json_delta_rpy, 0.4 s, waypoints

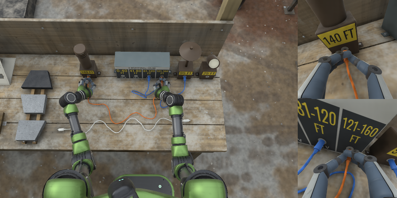R 736 -120 49, 86 -1 -51, 18 -93 33, 0, tips 0 -9 145, 12 0 143, -12 14 147. L 736 320 48, 86 -1 -50, -19 -93 -32, 0, tips 0 9 144, 12 1 143, -12 -14 147. Base. Camera 64 -35 1485, 36 -1 -93, 0 -100 1

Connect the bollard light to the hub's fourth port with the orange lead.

{"right": {"position": {"x": 12.9, "y": 0.8, "z": -0.5}, "rotation": {"roll": 0.0, "pitch": -0.1, "yaw": 0.0}, "thumb": {"thumb_x": 0.0, "thumb_y": 20.2, "thumb_z": -11.2}, "index": {"index_x": 0.0, "index_y": -9.3, "index_z": -5.3}, "middle": {"middle_x": 0.0, "middle_y": -25.1, "middle_z": -12.1}}, "left": {"position": {"x": 12.7, "y": -0.8, "z": -0.3}, "thumb": {"thumb_x": 0.0, "thumb_y": -17.6, "thumb_z": -9.1}, "index": {"index_x": 0.0, "index_y": 9.1, "index_z": -4.6}, "middle": {"middle_x": 0.0, "middle_y": 22.1, "middle_z": -10.1}}, "base": {"forward": -0.2, "left": 0.0, "turn_left": 0.0}}
